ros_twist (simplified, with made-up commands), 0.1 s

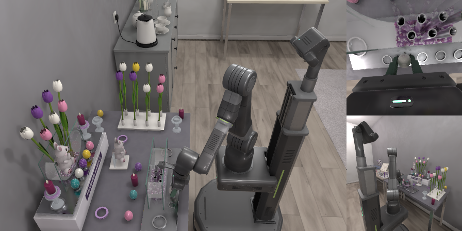R 389 271 46, 27 0 -96, -1 -100 0, 34. Base. Camera 329 1035 1123, 5 -77 -64, -100 -6 -1

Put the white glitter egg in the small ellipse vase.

twist: {linear: {x: 0.000, y: 0.000, z: -0.009}, angular: {x: -0.04, y: 0.00, z: 0.00}}
gripper: {position: 0.049}
cmd_vel: {linear: {x: 0.000, y: 0.000}, angular: {z: 0.00}}
